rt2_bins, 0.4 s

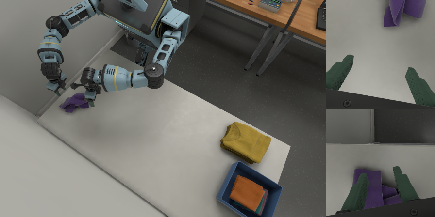R 657 -189 885, 17 -12 -98, -96 -24 -14, 42. L 591 52 944, 12 -16 -98, -87 -49 -3, 89. Base. Camera 800 650 1898, -35 -22 -91, -54 84 1

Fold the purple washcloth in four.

0 137 133 121 146 140 92 157 128 128 128 128 128 128 50 128 128 128
